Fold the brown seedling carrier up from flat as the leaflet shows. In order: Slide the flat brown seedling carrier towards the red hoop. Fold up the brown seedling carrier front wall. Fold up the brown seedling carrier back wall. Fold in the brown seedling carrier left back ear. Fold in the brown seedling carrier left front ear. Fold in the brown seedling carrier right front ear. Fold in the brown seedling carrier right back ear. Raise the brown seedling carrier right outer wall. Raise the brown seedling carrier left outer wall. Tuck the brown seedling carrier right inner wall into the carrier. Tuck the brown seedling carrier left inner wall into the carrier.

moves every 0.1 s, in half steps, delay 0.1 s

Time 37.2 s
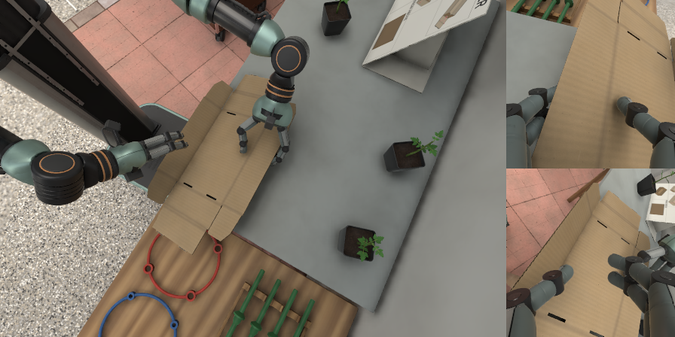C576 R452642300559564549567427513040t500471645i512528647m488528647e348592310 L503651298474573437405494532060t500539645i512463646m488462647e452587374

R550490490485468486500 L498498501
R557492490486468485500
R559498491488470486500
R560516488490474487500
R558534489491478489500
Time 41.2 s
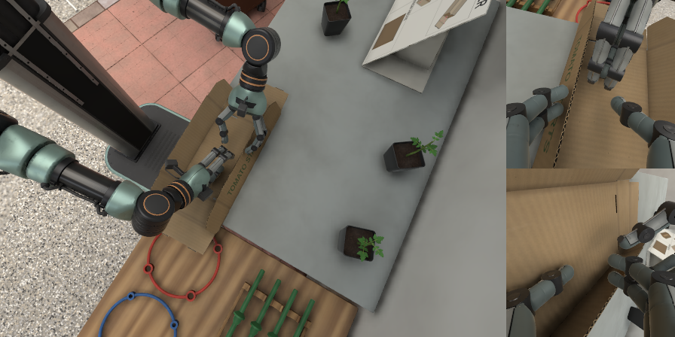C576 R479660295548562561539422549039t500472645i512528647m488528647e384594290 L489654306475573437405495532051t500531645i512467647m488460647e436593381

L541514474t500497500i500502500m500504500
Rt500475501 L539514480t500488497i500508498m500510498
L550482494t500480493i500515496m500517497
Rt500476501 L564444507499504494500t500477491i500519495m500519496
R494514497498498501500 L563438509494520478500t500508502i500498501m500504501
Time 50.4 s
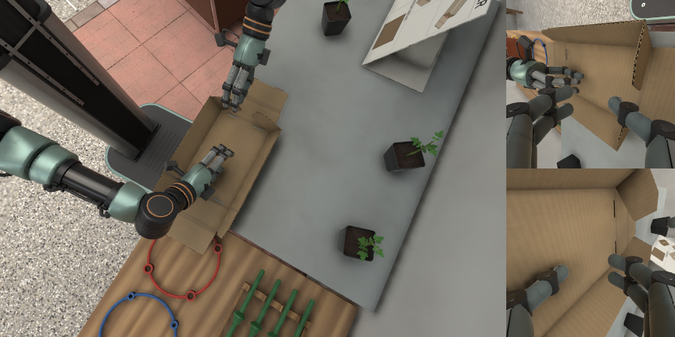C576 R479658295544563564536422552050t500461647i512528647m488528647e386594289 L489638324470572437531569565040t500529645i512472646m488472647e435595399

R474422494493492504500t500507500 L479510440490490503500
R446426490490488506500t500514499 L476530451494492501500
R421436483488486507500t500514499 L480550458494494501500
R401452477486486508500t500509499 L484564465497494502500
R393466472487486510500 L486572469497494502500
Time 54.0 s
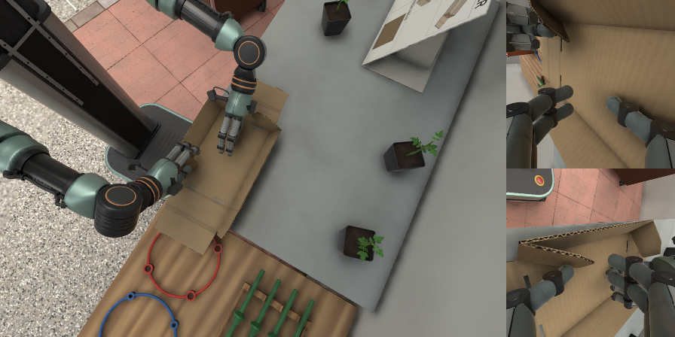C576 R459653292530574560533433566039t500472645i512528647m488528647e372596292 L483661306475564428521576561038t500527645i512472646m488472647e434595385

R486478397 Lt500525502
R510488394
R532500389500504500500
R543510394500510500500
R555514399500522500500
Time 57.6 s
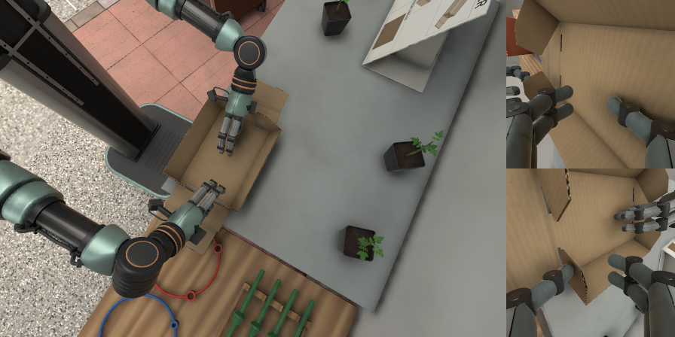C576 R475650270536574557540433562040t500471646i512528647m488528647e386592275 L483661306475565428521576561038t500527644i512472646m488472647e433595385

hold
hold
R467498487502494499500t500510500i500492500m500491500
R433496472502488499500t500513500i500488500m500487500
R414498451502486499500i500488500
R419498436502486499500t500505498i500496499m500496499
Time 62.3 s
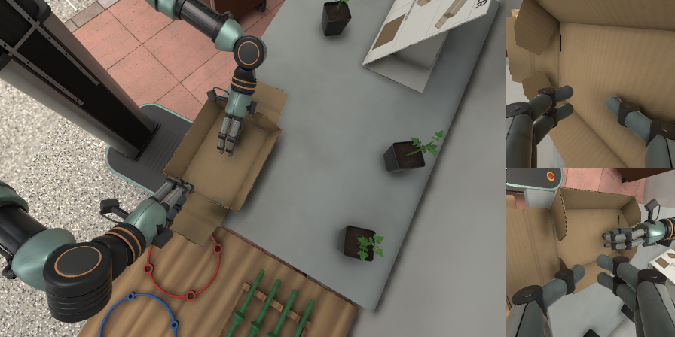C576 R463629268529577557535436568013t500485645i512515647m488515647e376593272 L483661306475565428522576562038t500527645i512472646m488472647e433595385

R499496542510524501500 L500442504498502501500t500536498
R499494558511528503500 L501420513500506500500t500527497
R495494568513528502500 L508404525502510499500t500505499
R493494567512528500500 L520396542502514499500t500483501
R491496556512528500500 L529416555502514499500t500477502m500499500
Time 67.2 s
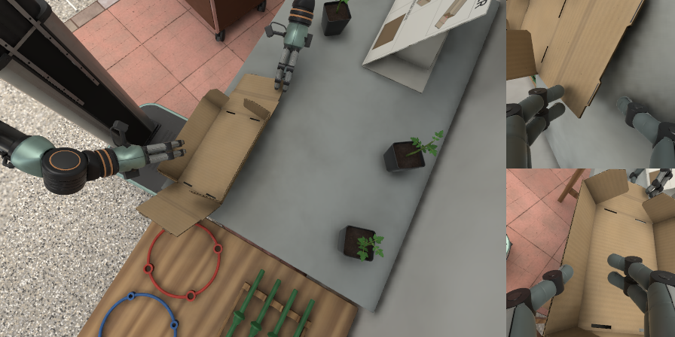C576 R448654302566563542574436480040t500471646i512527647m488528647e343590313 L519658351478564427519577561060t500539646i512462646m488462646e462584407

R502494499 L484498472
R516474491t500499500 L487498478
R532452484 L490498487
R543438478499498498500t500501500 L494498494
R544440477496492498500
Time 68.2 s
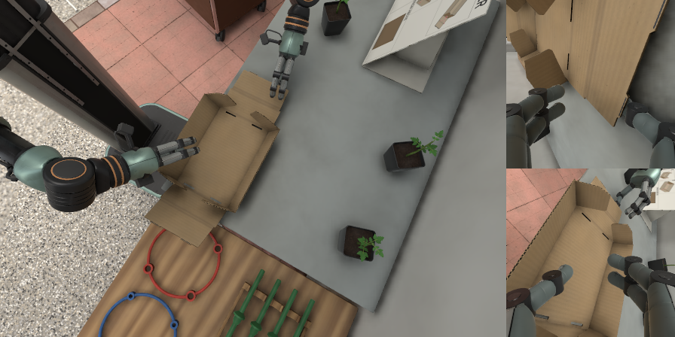C576 R460640297561562549571429501040t500471646i512528647m488528647e354594307 L516658346478564427519576561060t500540646i512462646m488462646e459587406

R510494501486468487500
R511494503484468488500
R513494502483468487500
R517496502484468488500
R522500501486468487500
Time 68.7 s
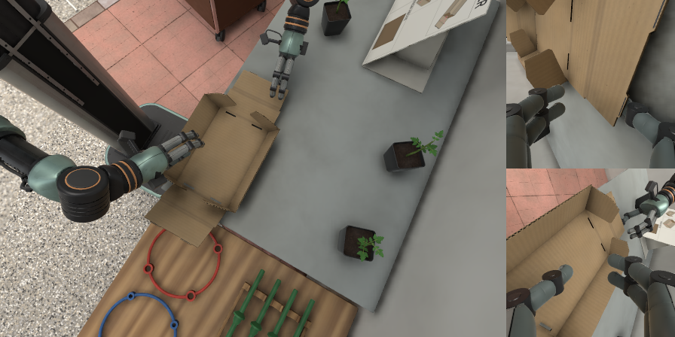C576 R463639297553563556558424530040t500471646i512528647m488528647e361596302 L516658346478564427519576561060t500540646i512462646m488462646e459587406

R536512498489472488500
R548530495489474488500
R557552495490476490500
R554568494492478491500
R534572494494486494500
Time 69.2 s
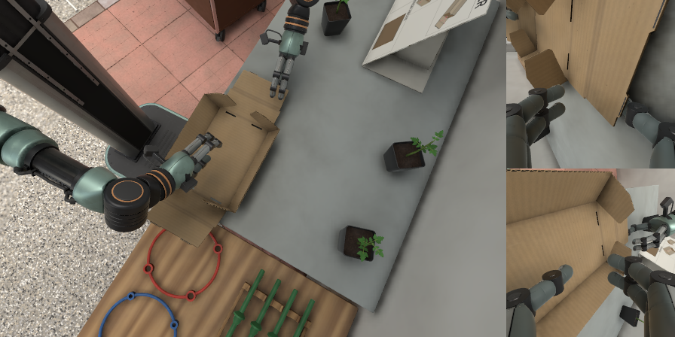C576 R474647297545564562541423549040t500471646i512528647m488528647e375596297 L516658346478564427519576561060t500540646i512462646m488462646e459587406

R510566494496494498500 L497496499
R496556498 L495492496504500500500
R495542499 L491486492508502498500
R495524499 L484472484511504496500
L478456478516504495500
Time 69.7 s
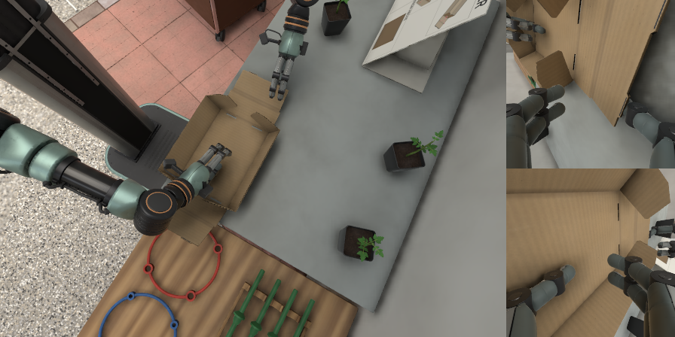C576 R477661296543564563537423553035t500475644i512528647m488528647e384594291 L516657345478567429521574564060t500540646i512462646m488462646e458587406

Rt500494502 L474444471516504495500t500499500
Rt500492502 L468440465511504496500
Rt500490503 L460446459510506497500
Rt500489503 L455450454508506498500t500498500
Rt500487503 L453458446508508498500
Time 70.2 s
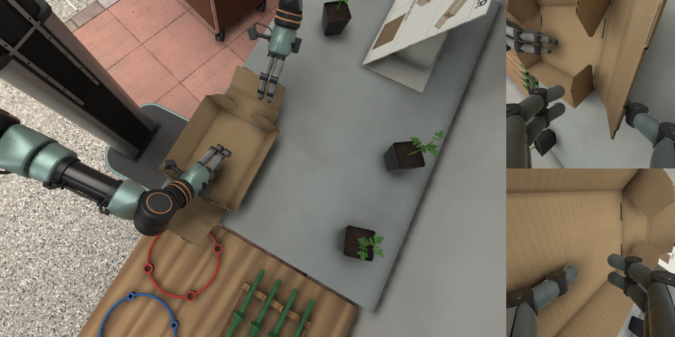C576 R477662296543565563537424553034t500477644i512528647m488528647e385594290 L508644337478576439526565571061t500540646i512462646m488462646e449591405

Rt500487503 L451466443508508498500t500497500
Rt500486503 L450474439508506498500
Rt500485503 L454480445506506499500
Rt500484502 L468472477500508500500
Rt500483502 L485460518497510502500
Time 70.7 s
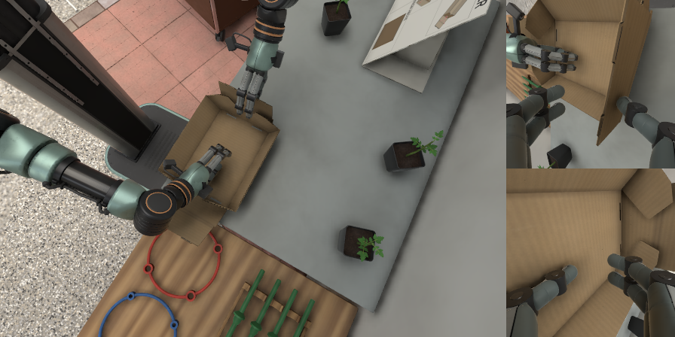C576 R477661296543564563537424553035t500476645i512528647m488528647e385594290 L497637324477580445531560574060t500539646i512462646m488462646e440594393

Rt500482502 L495450542493510504500
R497506502500500500500t500481503 L496448544490510506500
L496464530491506505500
Rt500481503
Rt500481502 Lt500501500
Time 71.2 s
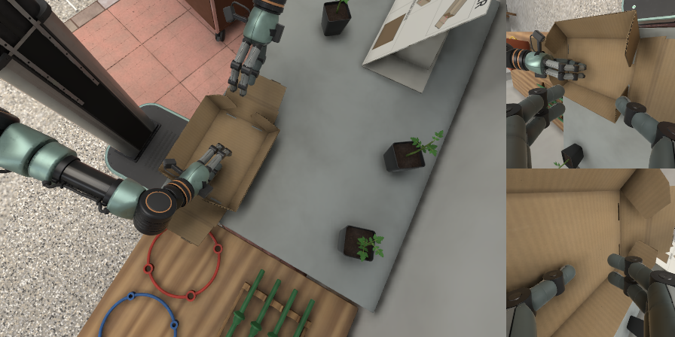C576 R477661296544564563537423553037t500473645i512528647m488528647e385594290 L495626331470576442535565567059t500538646i512462646m488462646e443593402

hold
Rt500480502
hold
Rt500479502
L502498499
Rt500479502
hold
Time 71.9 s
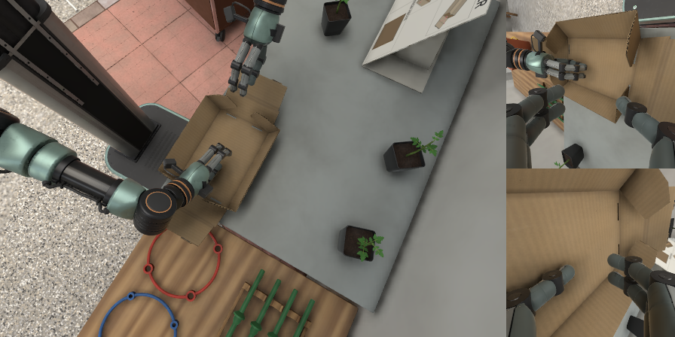C576 R477661296544564563537423553038t500473645i512528647m488528647e385594290 L495626331470576442535565567059t500539646i512462646m488462646e443593402

Rt500479502
hold
L495504496504488507500
Rt500479502 L490512490510468522500
L484520484515450533500
L480526477518444538500
L475532473519444537500
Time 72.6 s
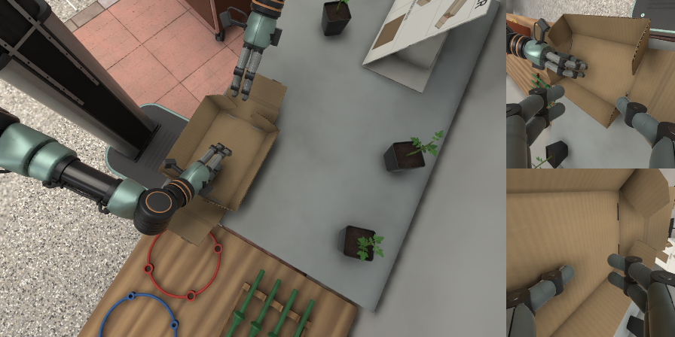C576 R477661296544564563537423553038t500472645i512528647m488528647e385594290 L493628330472575441512564576059t500539646i512462646m488462646e440594401

L470536469520442539500
L469538467518442538500
L469538467518444538500
L470538469518444538500
L474534471519442537500
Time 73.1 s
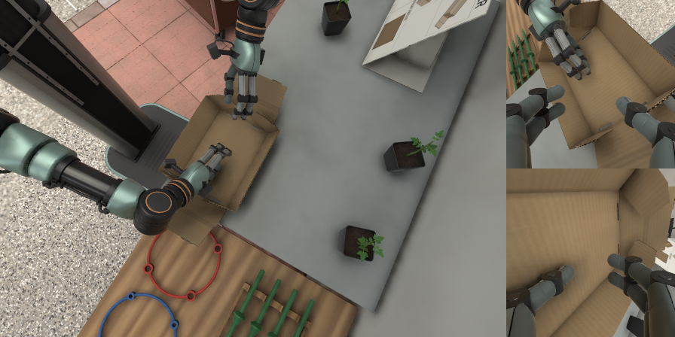C576 R477661296544564563537423553038t500472645i512528647m488528647e385594290 L488636323476576440459548577059t500539646i512462646m488462646e431596394

L480526477519444537500
L483520482519444537500
L489514488515456530500
L494506494507476517500
hold
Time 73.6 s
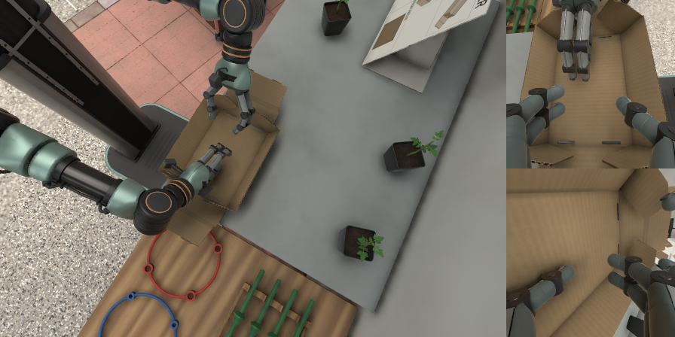C576 R477661296544564563537423552038t500472645i512528647m488528647e385594290 L482644317479579442413513548059t500539646i512462646m488462646e424596388

hold
hold
Lt500504501i500496501m500496501
Lt500521501i500480501m500480501
Lt500543494i500457495m500457495
Lt500552484i500445485m500446485
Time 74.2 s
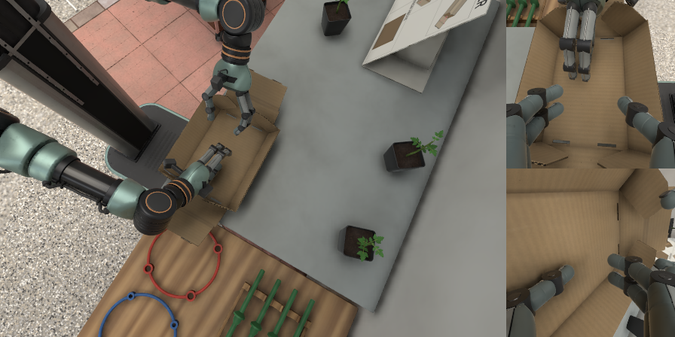C576 R477661296544564563537423552039t500472645i512528647m488528647e385594290 L482644316479578441412511545069t500544647i512457647m488457648e424596388

Lt500543481i500456483m500456483
Lt500527483i500472484m500472484
hold
Lt500506495
Lt500506494
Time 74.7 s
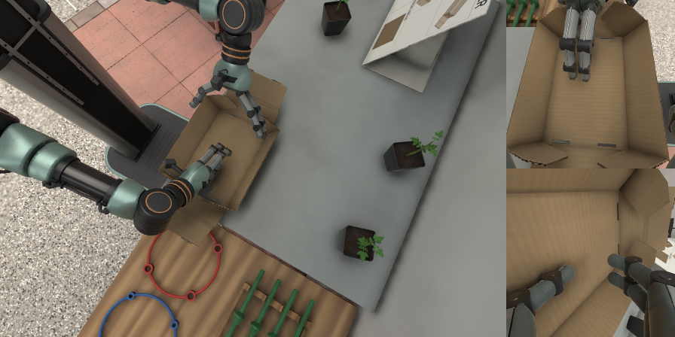C576 R477661296544564563537423552039t500472645i512528647m488528647e385594290 L482644317479578441412511546126t500596632i512400630m488400630e424596388

hold
L492512502499500498500t500502498
L478534506498502492500
L472550507496504489500
R495512499 L479554508492502486500
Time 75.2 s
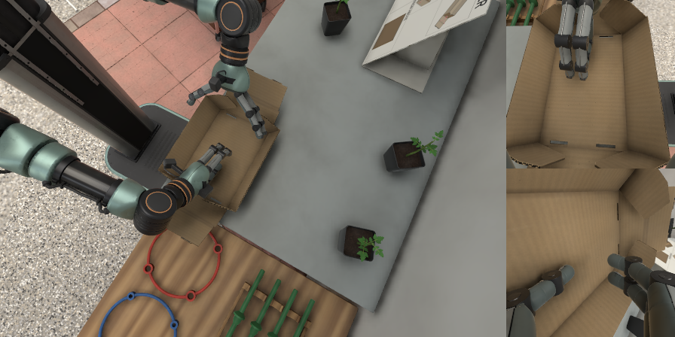C576 R477661296544564563537423552038t500472645i512528647m488528647e385594290 L481646317480578441412512546126t500602626i512398629m488399629e421596388

L498544501493500488500
L517524490
L535504480
L536494479502500503500
Rt500480503 L537490481504500507500
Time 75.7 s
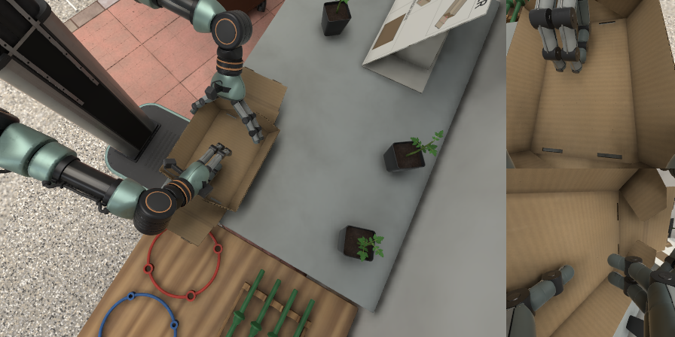C576 R477661296544564563536423553039t500472645i512528647m488528647e385594290 L481656316486577438414521546126t500602625i512398629m488399629e421596389

L536490482505500509500
L529490483507500512500
Rt500480502 L526490485509500516500
L522494487512500521500
L517504490515500526500
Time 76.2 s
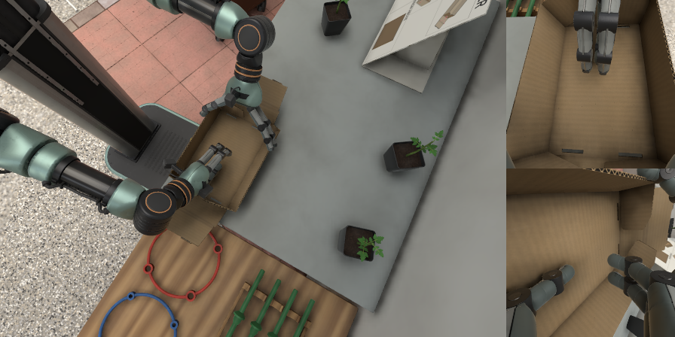C576 R477661296544564563537423553038t500472645i512528647m488528647e385594290 L488654312478579442412510547126t500602625i512398629m488399629e433594384

L503508498514500524500
L484506509509500516500
L471502517
L464500521499500498500m500499499
L466506517496500493500
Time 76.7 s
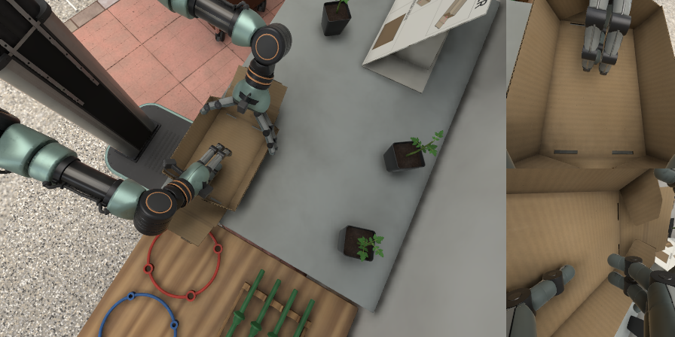C576 R477661296544564563537423552038t500473645i512528647m488528647e385594290 L488654312466579449412492547126t500602625i512398629m488398629e440593381

L477516511494500490500
L489518504493500488500
L498518501494500490500
L505516497497500495500
L512514493
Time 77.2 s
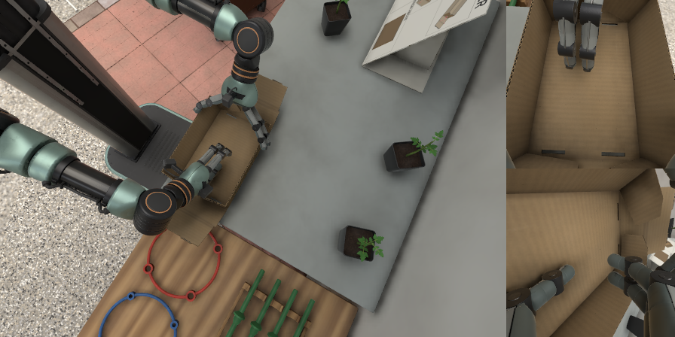C576 R477661296544564563537423553038t500473645i512528647m488528647e385594290 L483656315473579445412503547126t500602625i512398629m488398628e431595385

L511508491
hold
hold
hold
R493490500t500499502i500494500m500495500 L498504501t500497503i500502502m500502502
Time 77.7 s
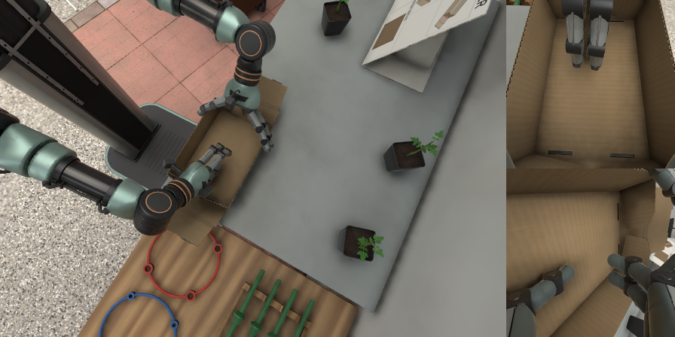C576 R477661296544564563537423553038t500473645i512528647m488528647e385594290 L485657314475579444412505547126t500602625i512398629m488398629e433595384

R489466497500502500500t500503501 L500502500t500490507i500508506m500508506
R486440496m500495500 Lt500482512i500514510m500514510
R486422492500500500500t500504499m500499500 L496502500499500503500t500481512i500514510m500517512
R480414477497492502500t500506498i500496499m500496499 Lt500488508i500511506m500515510
R474412459495486503500t500502499i500500499m500499500 Lt500494504m500510506
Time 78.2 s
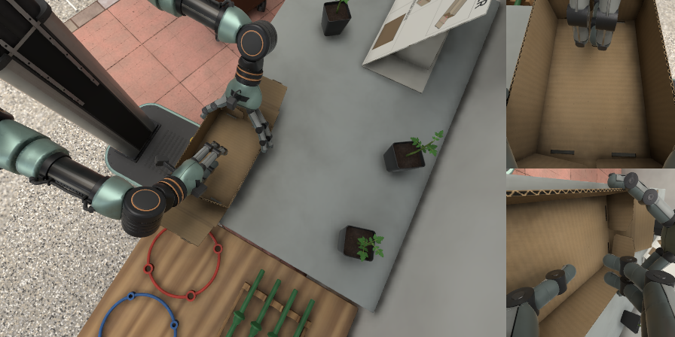C576 R475650295544565562537424553031t500474646i512522647m488523647e380595293 L486657314474579445412504547126t500592633i512408636m488403632e433595384

R468420440493484504500t500502500i500501500 L497508499501500502500t500496504i500507502m500510505
R461428425494484506500i500502500 Lt500499502i500503500m500506503
R456448417496488505500 Lt500500501i500500499m500503501
R454464413497492502500 Lt500501500i500498499m500501500
R451478411 Li500498499m500500499
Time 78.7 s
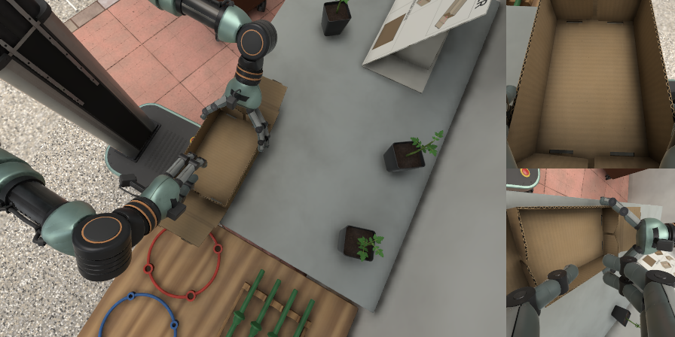C576 R467632279534570563533428561028t500477646i512522646m488522646e376595280 L486657314474579445412504547126t500592633i512414638m488409636e433595384

R448486407 Li500497499
R452504413 Lt500499500i500496498m500501501
R456522419498500501500 Lt500499500
R460546426 Lm500499500
R463562432 Lt500500501i500498499
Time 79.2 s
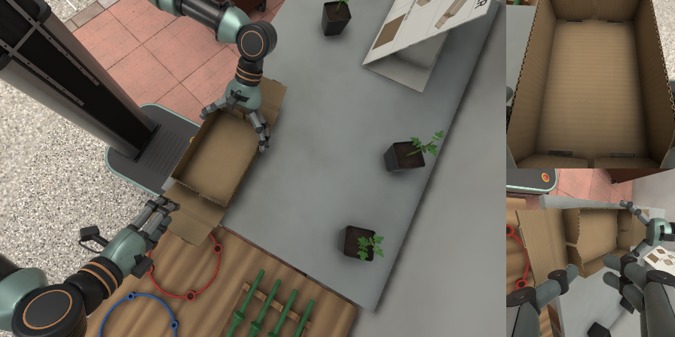C576 R454631257533570563533429562028t500477646i512522646m488522646e366590260 L486657313474579445412504547126t500594632i512409636m488408634e433595384

R465576435 Li500499499
R469578442
R478584462
R489582485
R505560516 Lt500498501
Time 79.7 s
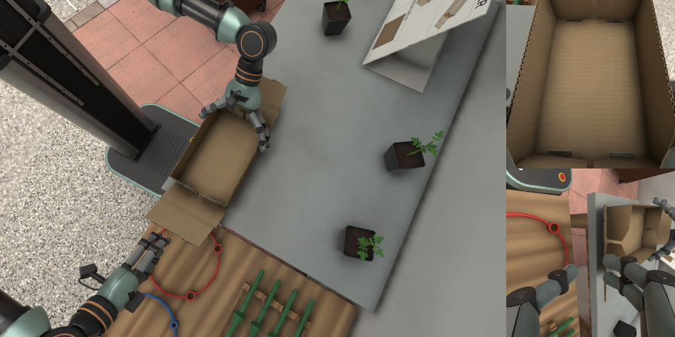C576 R446650241533570563533429562028t500477646i512522646m488522646e368586253 L485657313474579445412503547126t500596631i512408635m488406634e433594384

R518524536 Lm500501501
R524482546
R523450547
R523440551
R526446557
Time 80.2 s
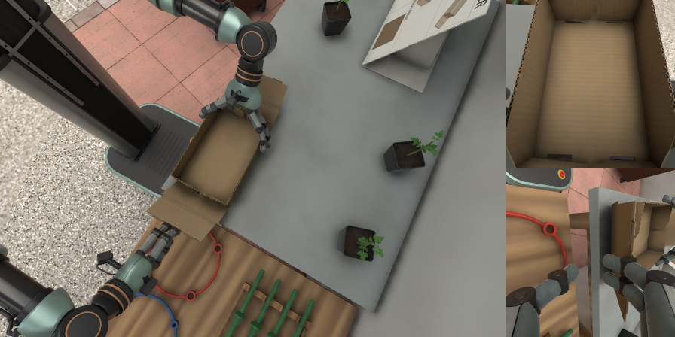C576 R450653248533571563533429563028t500477646i512522646m488522646e370589258 L486657314473579445412503547126t500596631i512408635m488405633e433594384

R531458561
R534468566
R534478566
R532488563i500500501
R526498552
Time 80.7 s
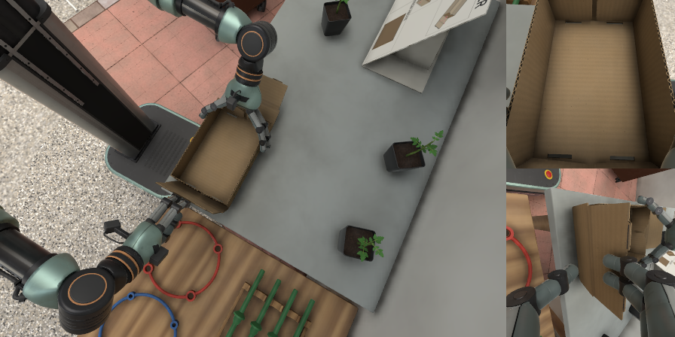C576 R458643263533571562533430563028t500477646i512522646m488522646e371592267 L486657314473579445412503547126t500596631i512408635m488405633e433594384

R520504542
R515510533
R512514525i500501500
R507520517
R503526510
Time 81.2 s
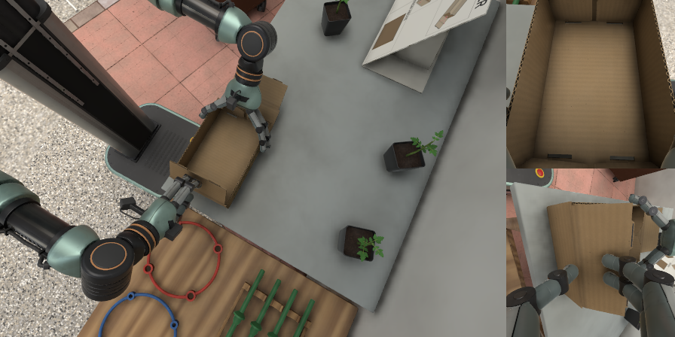C576 R463645273533571563533429563028t500477646i512521647m488522646e375594275 L486657314473579445412503547126t500596631i512408635m488405633e433594384

R501530506498500501500
R500530504497500502500
R500528504490500506500
R500528504484500509500
R500528504477500511500i500497500
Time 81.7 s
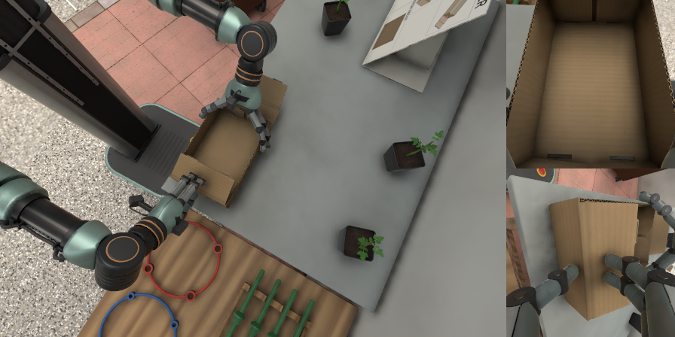C576 R464651275532572561534431564031t500477646i512525647m488524647e377594277 L486657314473579445412503547126t500596631i512408635m488405633e433594384

R500528504473500513500i500496499m500496499
R501526506470502515500i500495499
R501528506469500518500m500496500
R500530507467500519500i500496499m500496500
R500528504469500518500i500495499
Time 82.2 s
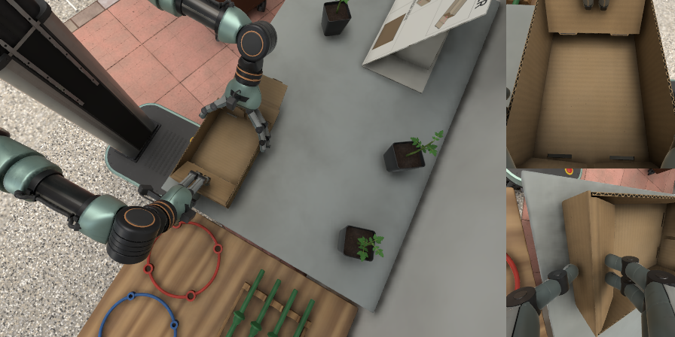C576 R465657276523587544540451577030t500477646i512524647m488524647e382595286 L486657314473579445412503547126t500596631i512408635m488405633e433594384

R499522503470500515500m500495499
R498518501473500513500
R497510499482500508500m500496499
hold
Ri500497500
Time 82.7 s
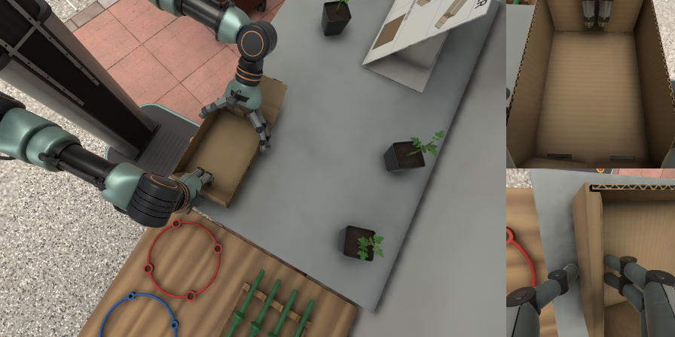C576 R465663277512597523545474586028t500477646i512521646m488522646e387594296 L486657314473579445412503547126t500596631i512408635m488405633e433594384

R497500499
hold
Rt500505500i500499500m500499500
Ri500500499m500500501
Rt500505500i500501500m500501500
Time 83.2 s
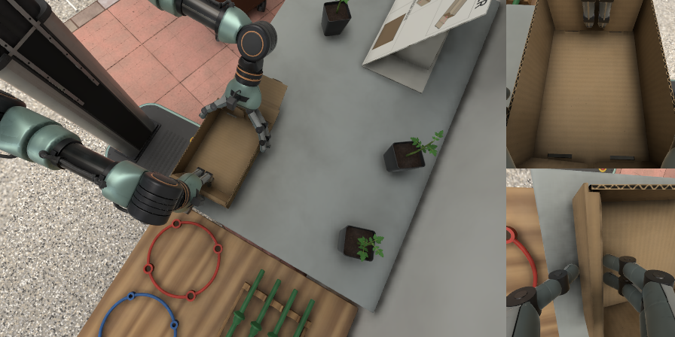C576 R465663277512597522545475586025t500479646i512521647m488521646e387594297 L486657314473579445412503547126t500596631i512408635m488405633e433594384

R496500498t500501500i500499500m500499500
R497500495t500510496i500490498m500490497
R497500495498500501500t500519491i500481494m500481494
R497500495500500500500t500526486i500477491m500477491
R495498496505500497500
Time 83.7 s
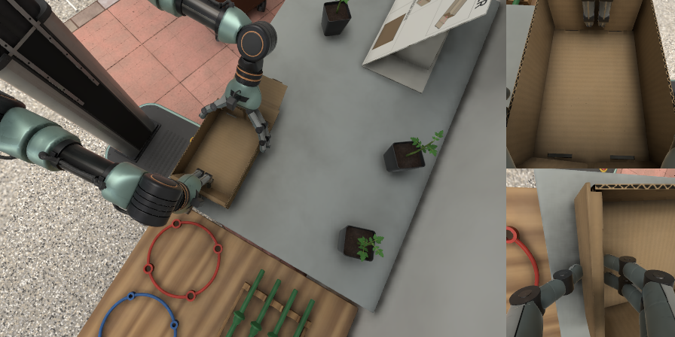C576 R465663276511597522545475586019t500484644i512520646m488520646e387594296 L486657314473579445412503547126t500596631i512408635m488405633e433594384

R494496494510500494500t500524488i500479492m500479492
R496496493514500492500
R496494493516500491500i500478492
R496494493516500491500t500522489i500478491m500478491
R496492493516500491500
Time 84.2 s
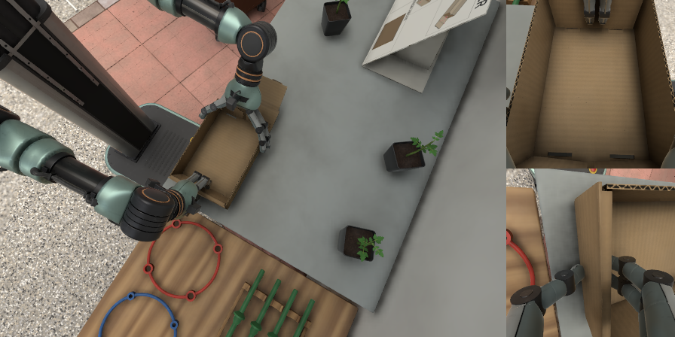C576 R464663275516593532543464583018t500486644i512521647m488521647e384594292 L485657313473579445412503547126t500596631i512408635m488405633e433594384

R497492495516500491500
R499492494516500491500
R500494496512500493500t500518491i500479491
hold
R501498502492500502500
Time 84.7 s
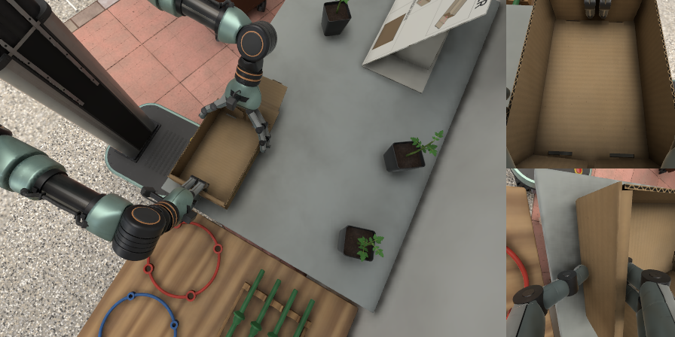C576 R463662274522588542541453578009t500490642i512516645m488516645e382595286 L486657313473579445412503547126t500596631i512408635m488405633e433594384

R502502503478500510500t500518491i500481492m500482492
R502508508473500513500
R502510508476500514500t500519491i500484494m500484494
R501512506481500511500
R499512503488500507500
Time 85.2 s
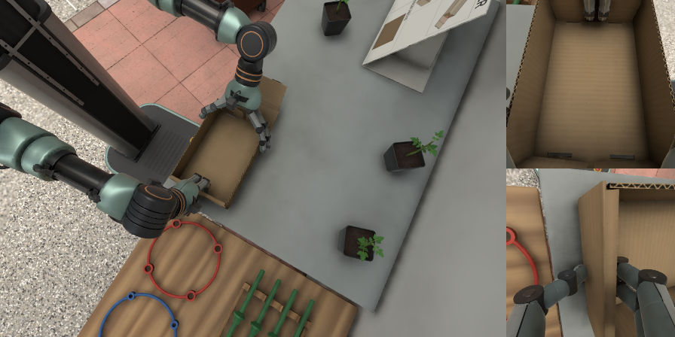C576 R464664275513596526544471585005t500489643i512512644m488512644e385594293 L485657313474579445412503547126t500596631i512408635m488405633e433594384

R499512503t500520490i500485494
R499512503498500501500
R499510503t500518491i500483493m500484493
hold
Rt500516493i500485494m500485494 Lm500502501
R500506504t500510496i500489496m500490496 Lt500499501m500501501
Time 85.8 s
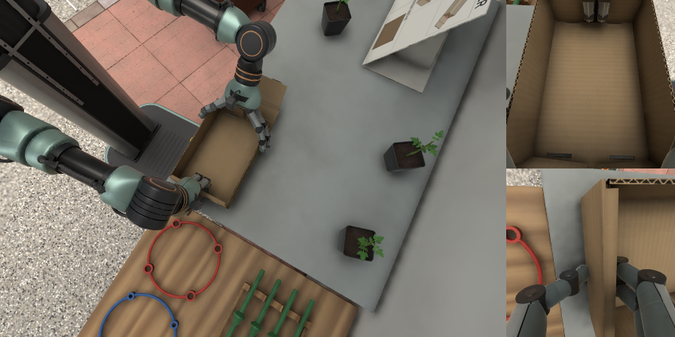C576 R464664275512597522545475586004t500492643i512512645m488512645e387594295 L485657314474579445412504547126t500596631i512408635m488405633e433594384

R500504504t500506498i500492497m500493498 L501500502t500501499i500499499m500499499
R500504504t500504499i500494498m500495498 L499494503t500502497i500497498m500497498
Rt500502500i500496499m500497499 L499484503t500504496i500495497m500495497
Rt500501500i500497499m500498499 L498468501t500505496i500494497m500493496
R499504505t500500501i500498499 L500452500i500492495m500494496
Rm500499500 L500442500
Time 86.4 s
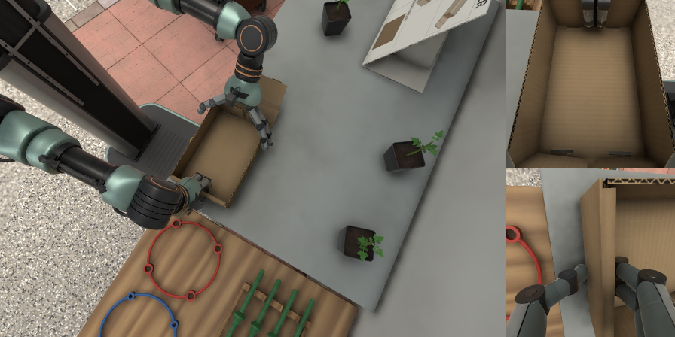C576 R464664275511597522545476586006t500490644i512513645m488513645e387594295 L486653314474579445412504547126t500601627i512403632m488399630e432595384

Rt500500501i500499500 L498440501
Rt500502499 L497460499
L497484499
Ri500498500
Rt500502500
